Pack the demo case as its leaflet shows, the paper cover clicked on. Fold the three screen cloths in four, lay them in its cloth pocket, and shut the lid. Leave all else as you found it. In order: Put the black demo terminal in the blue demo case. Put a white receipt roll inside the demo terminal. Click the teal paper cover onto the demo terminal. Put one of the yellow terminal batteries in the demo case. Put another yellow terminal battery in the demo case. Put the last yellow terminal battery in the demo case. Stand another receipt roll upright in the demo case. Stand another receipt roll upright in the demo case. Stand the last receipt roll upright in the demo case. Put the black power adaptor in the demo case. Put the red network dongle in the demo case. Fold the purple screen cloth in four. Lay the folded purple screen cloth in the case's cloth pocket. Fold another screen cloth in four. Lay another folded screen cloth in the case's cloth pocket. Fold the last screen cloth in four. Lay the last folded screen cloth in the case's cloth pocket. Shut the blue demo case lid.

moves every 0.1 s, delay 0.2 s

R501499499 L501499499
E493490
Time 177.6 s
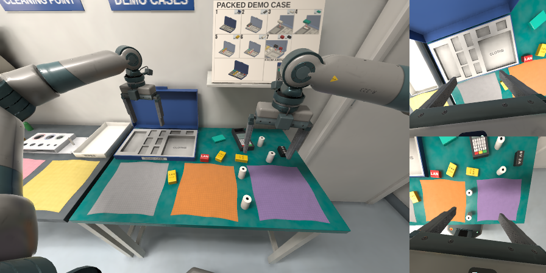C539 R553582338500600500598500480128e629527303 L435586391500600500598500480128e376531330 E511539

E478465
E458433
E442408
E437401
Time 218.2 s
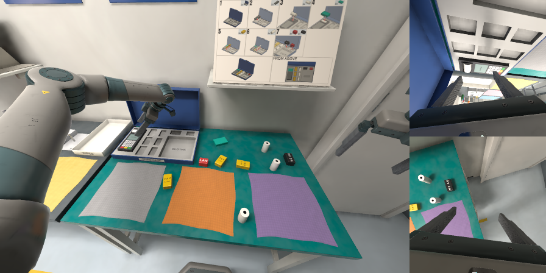C540 R629584326509599514586500448128e665542247 L411608403433574500520518404092e402531342 E506540

L525493478509483491500
L528495479509483491500e498495498
L531496481510484492500
L534498483510484492500
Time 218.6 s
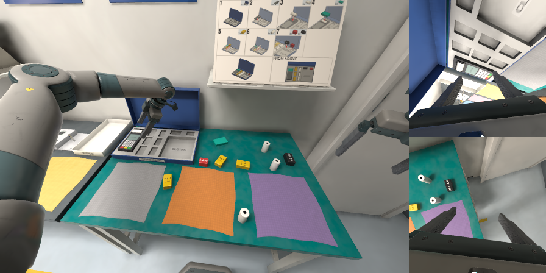C540 R629584326509599514586500448128e665542247 L420605396441581497542527413092e399529340 E506540

L536500483510483491500
L539501484510483491500
L540502485510483491500e508499503
L541502485510484491500
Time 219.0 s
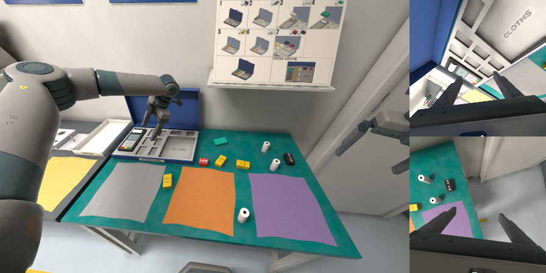C540 R629584326509599514586500448128e665542247 L433605389451587497562532428092e400529340 E506540

L541502486510484491500
L541502486510483491500
L541502486510483491500
L541502486510483491500
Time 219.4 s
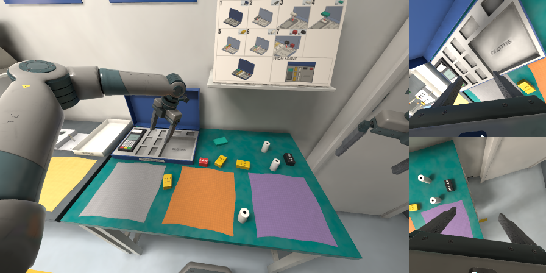C540 R629584326509599514586500448128e665542247 L448606384461592500578533447092e403528341 E506540

L541502486510484491500e512499504
L541502487510484491500
L541501488510484491500
L540502491510483491500
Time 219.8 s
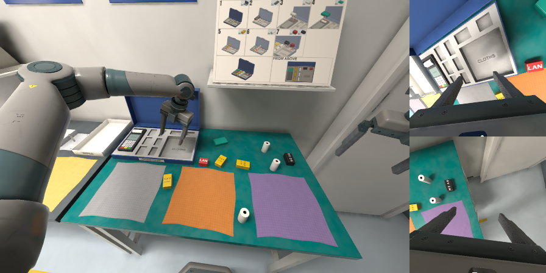C540 R629584326509599514586500448128e665542247 L463607380471595505590529469092e407528343 E506540

L539504493510483491500
L539505497510484491500
L538505499510484491500
L538506502509487493500e525503507
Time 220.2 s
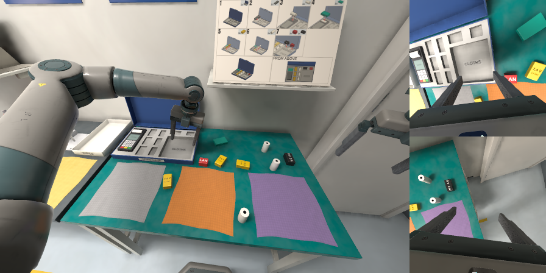C540 R629584326509599514586500448128e665542248 L480608377480597513598521495092e413529345 E506540

L537507504507490495500e529503507
L536508507505493496500e531505507
L535509509504494496500
L535510512504494496500
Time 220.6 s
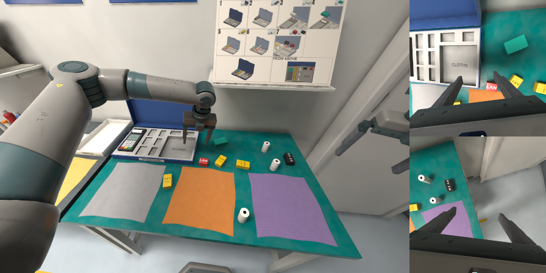C540 R629584326509599514586500448128e665542248 L492611378484597519598514510092e423530347 E506540

L534511515505494496500
L534511517505493496500
L534512518505493496500
L535512518505493496500
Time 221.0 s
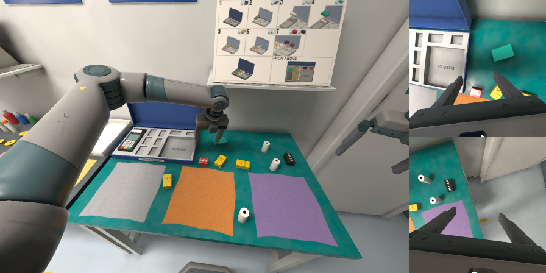C540 R628584326509599514586500448128e665542248 L505615383487596523598509519092e434534349 E506540

L535512518505494496500e534511501
L534512518505494496500
L532510518505494496500
L521507512
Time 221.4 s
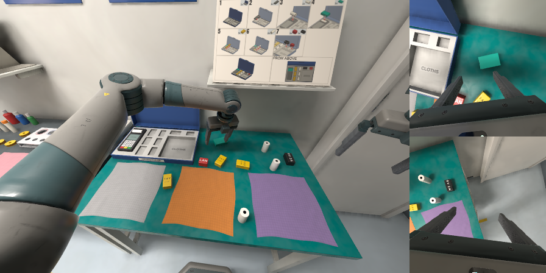C540 R628584326509599514586500448128e665542248 L518620390489596527596504528092e446538350 E506540

hold
hold
hold
L499499499
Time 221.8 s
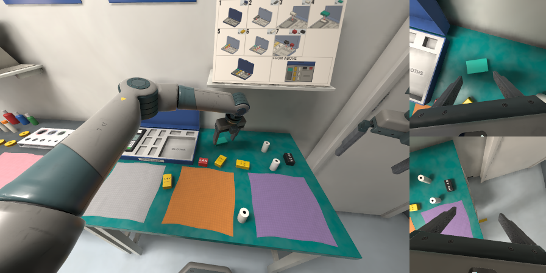C540 R628584326509599514586500448128e665542248 L525622394490595529595500532092e452541350 E506540

L499500500
L497506507
L494512515
L492517520
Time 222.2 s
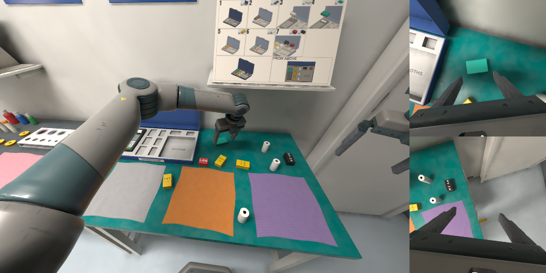C540 R628584326509599514586500448128e665542248 L525622394490595529595500532092e452541350 E506540

L492518520
L494514515
L496509508
L498506504
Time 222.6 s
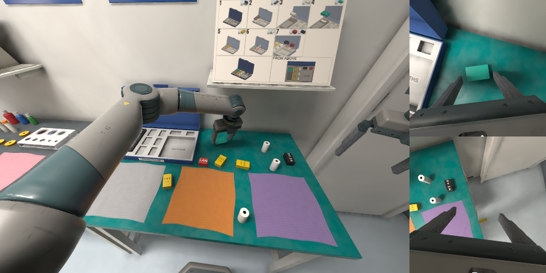C540 R628584326509599514586500448128e665542248 L523629401490595529595500532092e452546350 E506540

L498505502
hold
L499501500
hold
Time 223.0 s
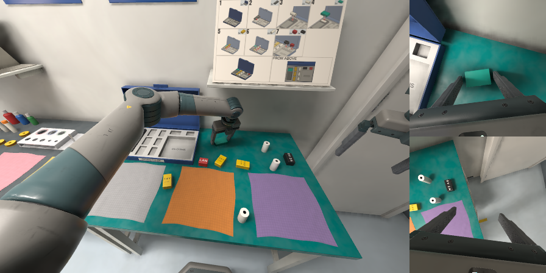C540 R628584326509599514586500448128e665542248 L522632403490595529595500532092e452548350 E506540

L499499499501500500460
L499499499500500500460
L499499499500500500460
L499499500500500500490
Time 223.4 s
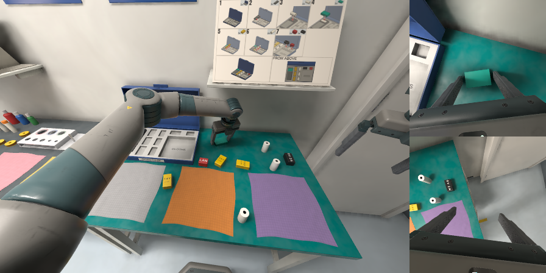C540 R628584326509599514586500448128e665542248 L522632403490595530595500532073e452548350 E506540

L499499499500500500490
L499499499500500500490
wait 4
L500492497
L500486495e500491499
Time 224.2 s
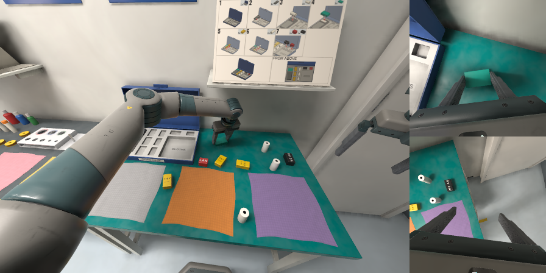C540 R628584326509599514586500448128e665542248 L522632403490595530595500532073e453548350 E506540

L500481494e500486499
L498481491
L493483485500501500500
L486484479500503500500
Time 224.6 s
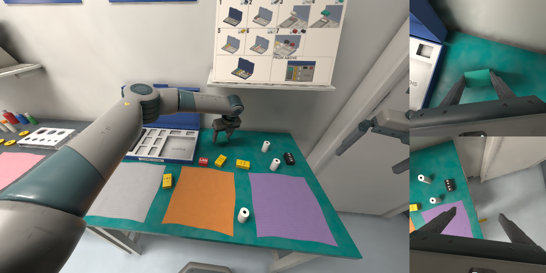C540 R628584326509599514586500448128e665542248 L523627401490595530595500532073e452544350 E506540

L481485474500505500500
L480485471499505500500
L479485470499505500500
L478485470499505500500
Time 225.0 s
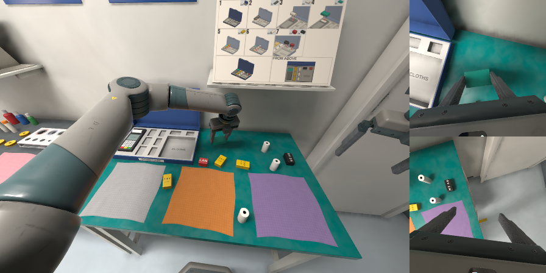C540 R628584326509599514586500448128e665542248 L517621393492595531596500527073e442539350 E506540

L475487474499505500500e470488497
L471488480499505500500e468489496
L465490488499505500500e465492495
L459492495499505500500e459494493
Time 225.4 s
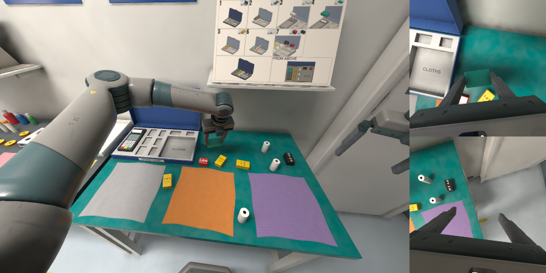C540 R628584326509599514586500448128e665542248 L509617384494595531598499521073e430534349 E506540

L453494502500505500500
L449495507500505500500
L447496510500505500500
L446496512500505500500e454500485
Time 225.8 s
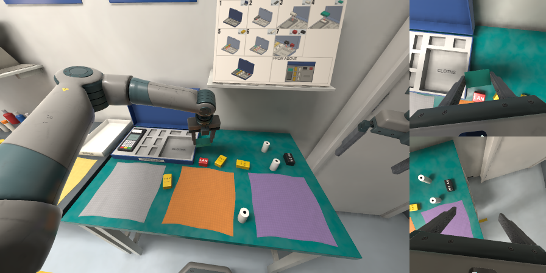C540 R628584326509599514586500448128e665542248 L493614384496595531599499514073e414533346 E506540

L446496512500505501500
L446496512500505501500
L446496512500505501500
L446496512500505500500
